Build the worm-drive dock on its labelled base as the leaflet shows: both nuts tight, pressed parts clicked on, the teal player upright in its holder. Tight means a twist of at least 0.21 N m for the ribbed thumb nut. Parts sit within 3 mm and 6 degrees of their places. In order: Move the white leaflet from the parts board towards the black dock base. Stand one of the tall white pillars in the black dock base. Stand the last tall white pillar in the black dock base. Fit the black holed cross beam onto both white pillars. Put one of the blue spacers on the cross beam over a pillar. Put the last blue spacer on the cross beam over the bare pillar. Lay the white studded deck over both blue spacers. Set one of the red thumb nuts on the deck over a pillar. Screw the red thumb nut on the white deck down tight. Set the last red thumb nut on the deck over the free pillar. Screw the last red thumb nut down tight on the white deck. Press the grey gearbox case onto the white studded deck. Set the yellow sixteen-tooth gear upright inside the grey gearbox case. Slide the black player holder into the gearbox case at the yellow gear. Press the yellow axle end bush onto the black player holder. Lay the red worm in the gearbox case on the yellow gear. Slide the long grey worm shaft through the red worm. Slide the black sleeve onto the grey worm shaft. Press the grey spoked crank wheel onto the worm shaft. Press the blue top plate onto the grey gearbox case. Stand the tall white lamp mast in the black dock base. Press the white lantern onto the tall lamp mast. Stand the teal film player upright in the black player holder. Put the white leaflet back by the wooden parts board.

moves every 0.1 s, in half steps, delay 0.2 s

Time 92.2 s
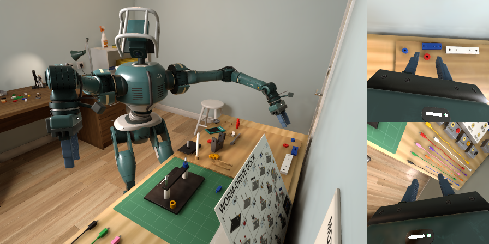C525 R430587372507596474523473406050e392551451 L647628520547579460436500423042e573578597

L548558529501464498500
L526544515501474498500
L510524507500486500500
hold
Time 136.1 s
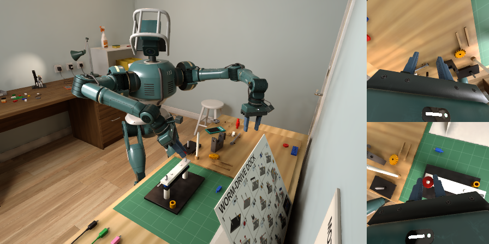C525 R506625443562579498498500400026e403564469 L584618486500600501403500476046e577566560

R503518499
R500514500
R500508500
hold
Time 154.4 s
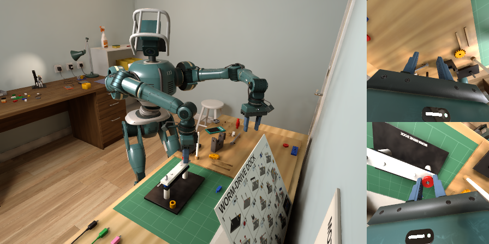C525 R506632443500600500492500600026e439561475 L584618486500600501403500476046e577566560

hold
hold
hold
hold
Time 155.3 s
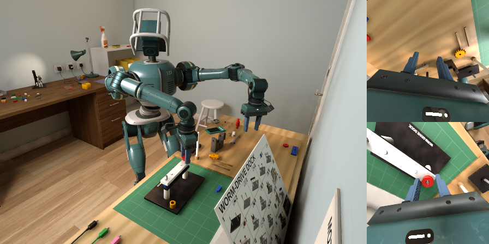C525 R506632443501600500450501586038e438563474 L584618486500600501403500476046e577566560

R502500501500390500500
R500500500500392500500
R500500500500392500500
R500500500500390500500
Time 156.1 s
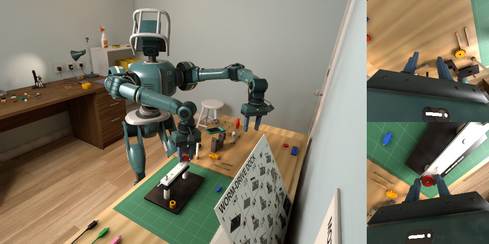C525 R506632443500600500419500442038e437567473 L584618486500600501403500476046e577566560

R500500500500390500500
R499500502500390500500e499502497
R500500500500392500500
R500500500500392500500
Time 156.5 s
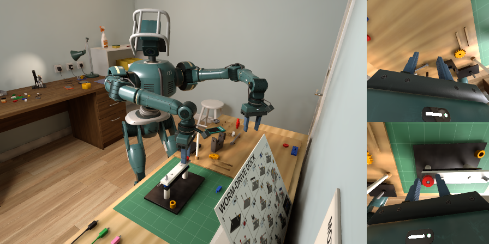C525 R506632443500600500478500402038e436569472 L584618486500600501403500476046e577566560

R500500500500390500500
R500500500499390502500
R500500500499392502500
R500500500500392500500
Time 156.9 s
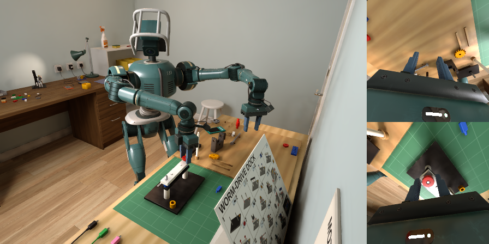C525 R506632444501600500566499424038e436570472 L584618486500600501403500476046e577566560

R500500500500398500500
R500500500500436500500
R500500500
hold
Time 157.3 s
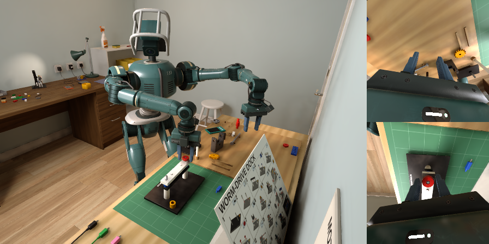C525 R506632444501600500600499490038e435572471 L584618486500600501403500476046e577566560

R500500500500500500484
R500500500
hold
hold
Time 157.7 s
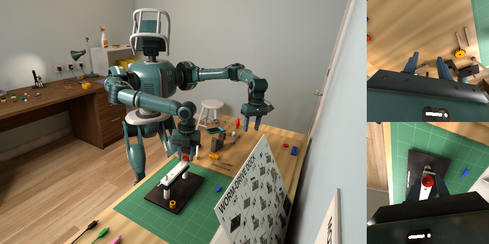C525 R506632443501600500600499494032e435572471 L584618486500600501403500476046e577566560

R500500500500508500500
R500500500500546500494
R500500500500588500500e503486503
R500500500500606500500
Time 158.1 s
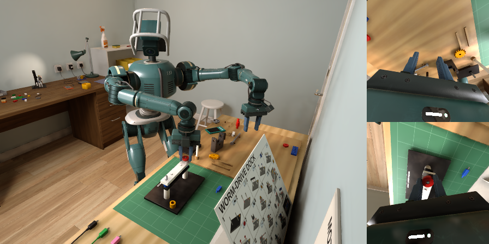C525 R506632443501600500600499492027e435572471 L584618486500600501403500476046e577566560

R500500500500608500500
R500500500500608500500
R500500500501610498500
R500500500501610498500
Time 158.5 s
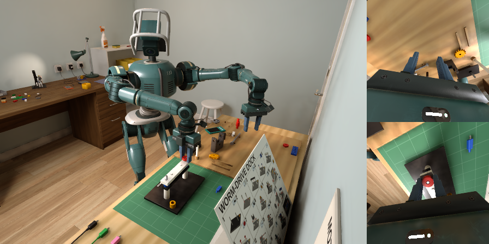C525 R506632443500600500569499427027e436570472 L584618486500600501403500476046e577566560

R497500501500608500500
R497500501500608500500
R499500502500610500500
R499500502500610500500e502486505
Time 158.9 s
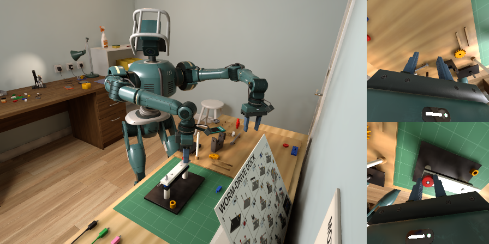C525 R506632443500600500493500400027e437569472 L584618486500600501403500476046e577566560

R499498502501610498500
R499498502501610498500
R499498502501608498500
R499498502501608498500
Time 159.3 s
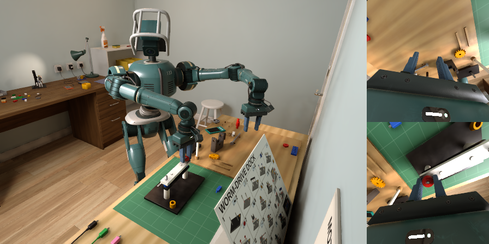C525 R506632443500600500421500438027e437566473 L584618486500600501403500476046e577566560

R499498502501610498500
R499498502501610498500
R499498502501610498500
R499498502501608498500e504482506
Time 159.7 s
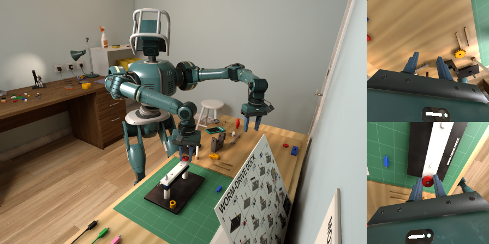C525 R506632443500600500401500517027e438565474 L584618486500600501403500476046e577566560

R501498503501608498500
R501498503498610499500
R502498501498602499511
R500498500501562498500
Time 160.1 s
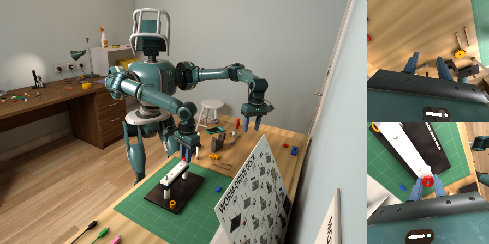C525 R506632443500600500446500584027e439562475 L584618486500600501403500476046e577566560

R500498500500522500500
hold
hold
hold
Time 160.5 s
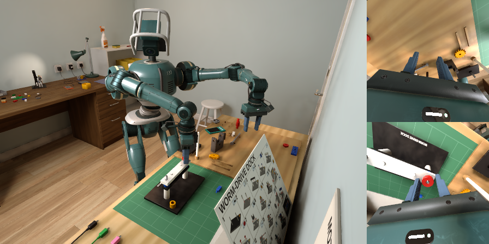C525 R506632444500600500492500600038e440560475 L584618486500600501403500476046e577566560

R500500500500454500500
R500500500500408500500
R498502499500392500500
R500500500500390500500
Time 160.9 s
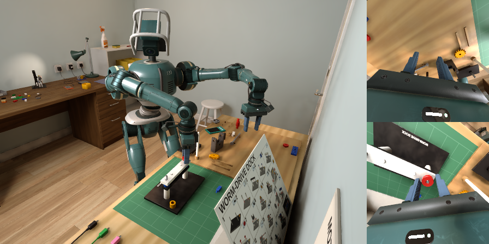C525 R506632444500600500478500598038e440561475 L584618486500600501403500476046e577566560

R500500500500390500500
R500500500500392500500
R500502500500392500500
R500500500500390500500
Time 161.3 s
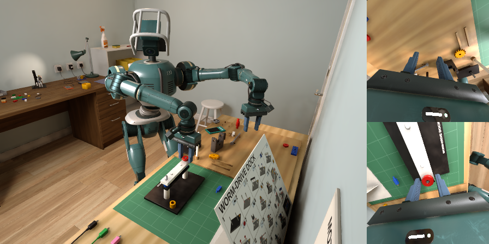C525 R506632443500600500413500550038e438564474 L584618486500600501403500476046e577566560

R500500500500390500500
R500500500499392502500
R500500500497392501500e498502499
R500500500500390500500
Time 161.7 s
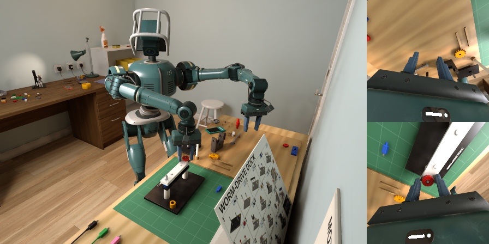C525 R506632444500600500408500460038e437567473 L584618486500600501403500476046e577566560

R500500500500390500500
R500500500500392500500
R500500500500392500500
R500502500500390500500
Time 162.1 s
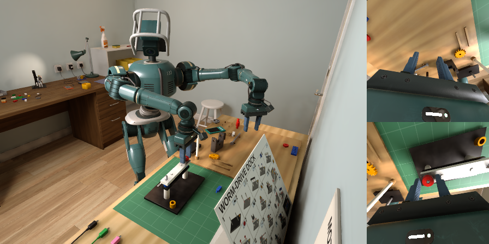C525 R506632443500600500458500409038e437568472 L584618486500600501403500476046e577566560

R500500500499390502500
R500500500499392502500
R500500500502392501500
R500500500502390501500e500504500
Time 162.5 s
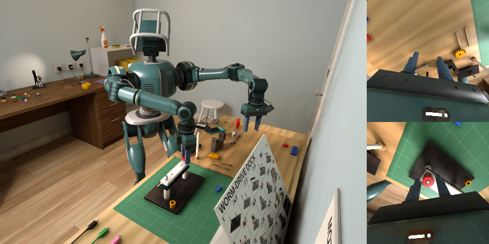C525 R506632443501600499539499408038e436570472 L584618486500600501403500476046e577566560

R500500500500390500500
R500500500500398500500
R500500500500438500500
R500500500500478500500
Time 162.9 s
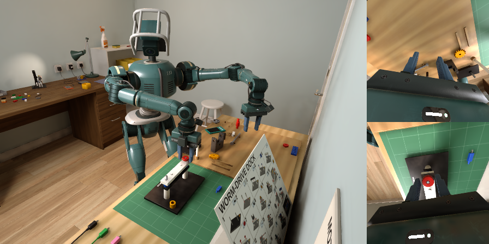C525 R506632444501600500597499476038e436572472 L584618486500600501403500476046e577566560

hold
R500500500500500500484
hold
hold
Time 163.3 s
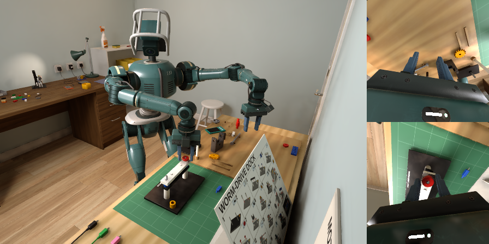C525 R506632444501600500600499495038e436572472 L584618486500600501403500476046e577566560

hold
R500500500500508500500
R500500500500548500500
R500500500500588500494
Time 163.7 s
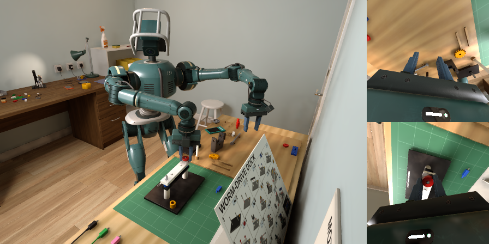C525 R506632444501600500600499495026e436572472 L584618486500600501403500476046e577566560

R500500500500606500500
R500500500500608500500e503486503
R500500500500608500500
R498500499500610500500
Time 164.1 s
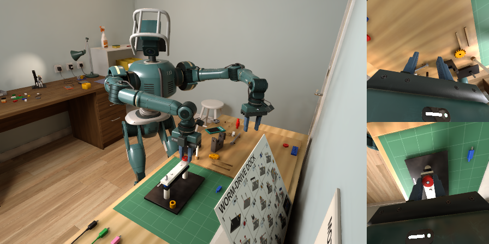C525 R506632443500600500576500435026e436570472 L584618486500600501403500476046e577566560

R498500499500610500500
R497500501500610500500
R497500501498610499500
R499500502498608499500
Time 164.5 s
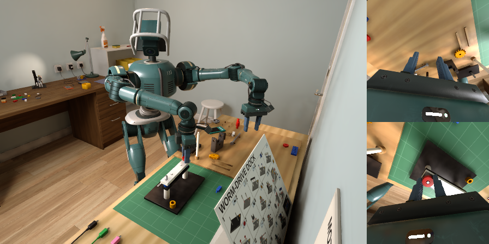C525 R506632443500600500513500401026e437569472 L584618486500600501403500476046e577566560

R499500502500608500500
R499498502500610500500
R499498502500610500500e502484505
R499498502500608500500
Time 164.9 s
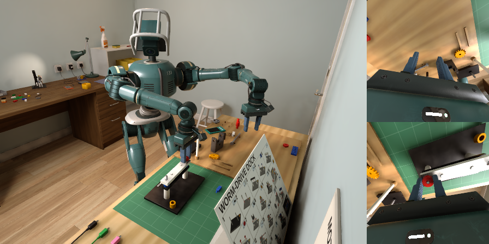C525 R506632443500600500428500431026e437567473 L584618486500600501403500476046e577566560

R499498502501608498500
R499498502501610498500
R499498502500610500500
R499498502501608498500
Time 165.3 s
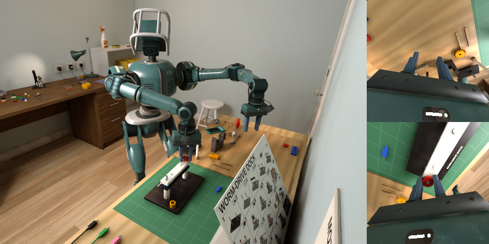C525 R506632443500600500400500496026e438565473 L584618486500600501403500476046e577566560

R501498503501608498500
R501498503500610500500e507482509
R501498503498610499500
R502498501498602499512
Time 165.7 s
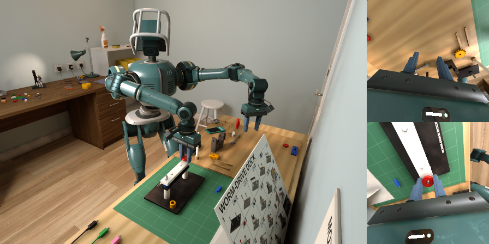C525 R506632443500600500430500571026e438563474 L584618486500600501403500476046e577566560

R502498501500562500500
R500498500500522500500
hold
hold
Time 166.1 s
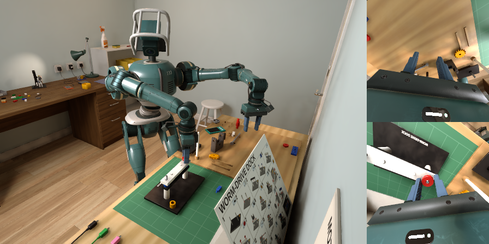C525 R506632444500600500490500600036e440561476 L584618486500600501403500476046e577566560

hold
R502500501500452500500
R500500500500406500500
R498500499500392500500
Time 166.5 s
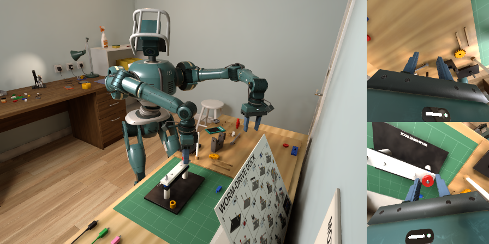C525 R506632443500600500492500600038e440561476 L584618486500600501403500476046e577566560

R500500500500392500500
R500500500500392500500
R500500500500392500500
R500502500500390500500
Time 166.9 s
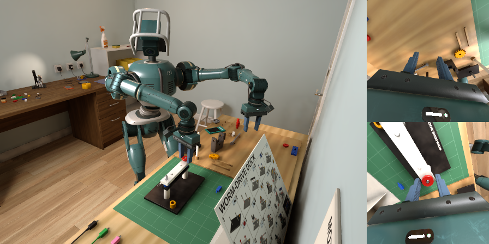C525 R506632444500600500425500567038e438563474 L584618486500600501403500476046e577566560

R500502500500390500500
R500500500499392502500
R500500500499392502500
R500500500500390500500
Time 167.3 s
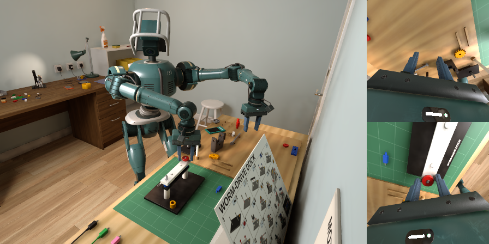C525 R506632443501600500401501490038e437566473 L584618486500600501403500476046e577566560

R500500500500390500500e496502498
R500500500500390500500
R502500501500392500500
R500500500500392500500
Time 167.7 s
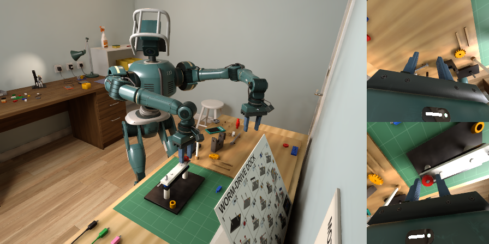C525 R506632443500600500449500414038e437568473 L584618486500600501403500476046e577566560

R500500500500390500500
R500500500500390500500
R500500500500392500500
R500500500499392502500
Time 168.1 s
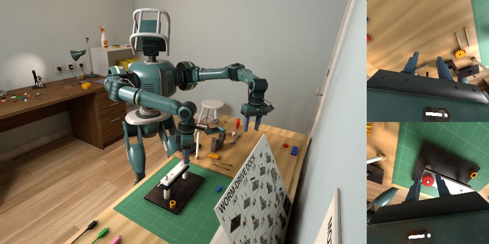C525 R506632444501600500519500402038e436569472 L584618486500600501403500476046e577566560

R500500500499390502500
R500500500500390500500
R498500499500400500500
R500500500500438500500
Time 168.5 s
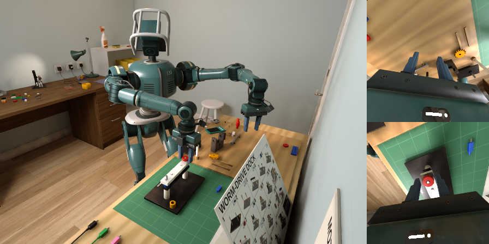C525 R506632444500600500586499448038e436571472 L584618486500600501403500476046e577566560

R500502500500478500500
hold
R500500500500500500483
Re504492502
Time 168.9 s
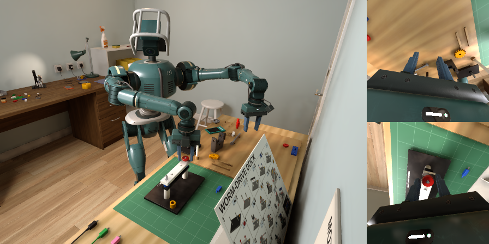C525 R506632443501600500600499494038e435572471 L584618486500600501403500476046e577566560

hold
hold
R500500500500508500500
R500500500500546500492
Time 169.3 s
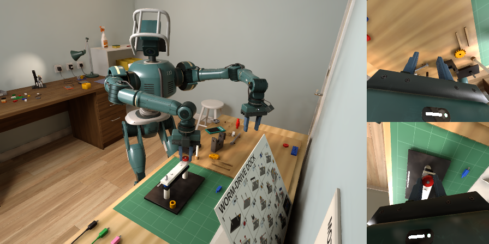C525 R506632443501600500600499495027e435571472 L584618486500600501403500476046e577566560

R500500500500588500500
R500500500500606500500
R500498500500608500500
R500498500500610500500
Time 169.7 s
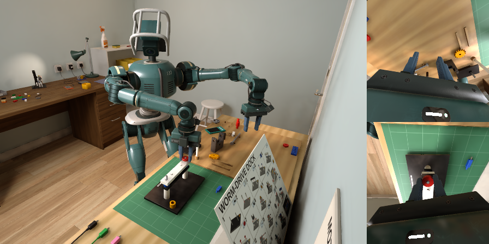C525 R506632443501600499592499461027e436571472 L584618486500600501403500476046e577566560

R500498500501610498500
R500498500501608498500
R499498502501608498500e501484503
R499498502500610500500
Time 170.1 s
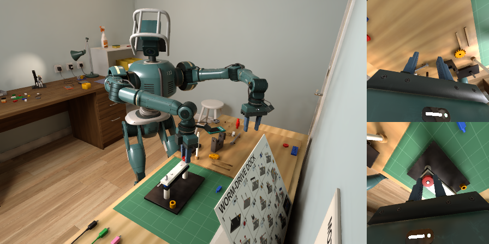C525 R506632443500600500523500403027e436570472 L584618486500600501403500476046e577566560

R499498502500610500500
R499498502501610498500
R499498502501610498500
R499498502501608498500
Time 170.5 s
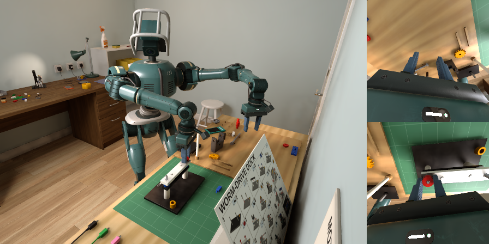C525 R506632443500600500444500417027e437567473 L584618486500600501403500476046e577566560

R499498502501608498500
R499498502501610498500
R499498502501610498500
R499498502501608498500
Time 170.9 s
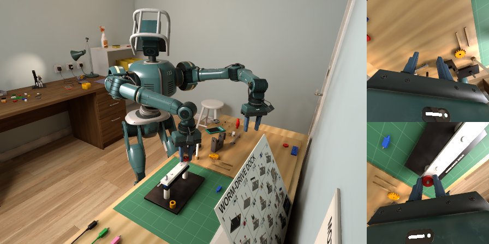C525 R506632443500600499401500485027e438566473 L584618486500600501403500476046e577566560

R499498502501608498500e499482506
R499496502499610497500
R501496503499610497500
R502496501499610497500
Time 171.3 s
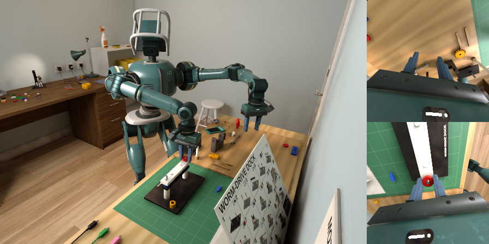C525 R506632443500600500416500555027e438564474 L584618486500600501403500476046e577566560

R502496501499602497511
R500496500499562497500
R500498500500522500500
hold
